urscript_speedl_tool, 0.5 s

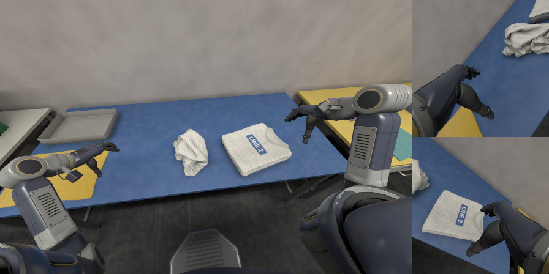R 353 392 368, -6 100 -3, -14 2 99, 96, tips 15 -12 123, 21 106 124, 4 106 125, -13 107 122, -28 104 102. L -414 514 294, 5 98 17, -29 17 -94, 96, tips 15 12 123, 21 -106 124, 4 -106 125, -13 -107 122, -28 -104 102. Base. Head -8 50. Camera 717, 0 77 64, 100 0 0

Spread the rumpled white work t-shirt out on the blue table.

speedl(in_tool([0.219, 0.145, 0.091, 0.06, 0.04, -0.03]), a=5) # right
rq_move(0) # right
set_thumb([0.000, 0.000, 0.000]) # right
set_index([0.000, 0.000, 0.000]) # right
set_middle([0.000, 0.000, 0.000]) # right
set_ring([0.000, 0.000, 0.000]) # right
set_little([0.000, 0.000, 0.000]) # right
speedl(in_tool([-0.001, 0.000, 0.000, 0.00, 0.00, 0.00]), a=5) # left
rq_move(0) # left
set_thumb([0.000, 0.000, 0.000]) # left
set_index([0.000, 0.000, 0.000]) # left
set_middle([0.000, 0.000, 0.000]) # left
set_ring([0.000, 0.000, 0.000]) # left
set_little([0.000, 0.000, 0.000]) # left
set_base([0.000, 0.000, 0.000])
set_head([0.00, 0.00])
